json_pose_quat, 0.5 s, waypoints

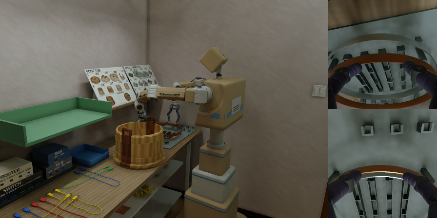R 496 -192 110, 0 14 -99, -100 0 0, 59, tips 0 -38 146, 0 38 147. L 510 164 111, -3 -41 -91, 100 -7 0, 60, tips 0 39 146, 0 -38 146. Base. Camera -584 1583 716, 54 -81 -24, -83 -56 2
{"right": {"position": [0.496, -0.192, 0.110], "rotation": [0.050, -0.705, 0.706, 0.050], "gripper": 0.059, "thumb": [0.000, -0.038, 0.146], "index": [0.000, 0.038, 0.147]}, "left": {"position": [0.510, 0.164, 0.111], "rotation": [0.144, 0.716, 0.666, -0.152], "gripper": 0.060, "thumb": [0.000, 0.039, 0.146], "index": [0.000, -0.038, 0.146]}, "base": [0.000, 0.000, 0.000]}

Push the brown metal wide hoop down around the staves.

{"right": {"position": [0.490, -0.191, 0.076], "rotation": [0.049, -0.702, 0.709, 0.050], "gripper": 0.060, "thumb": [0.000, -0.039, 0.145], "index": [0.000, 0.039, 0.147]}, "left": {"position": [0.506, 0.156, 0.075], "rotation": [0.142, 0.719, 0.663, -0.154]}}
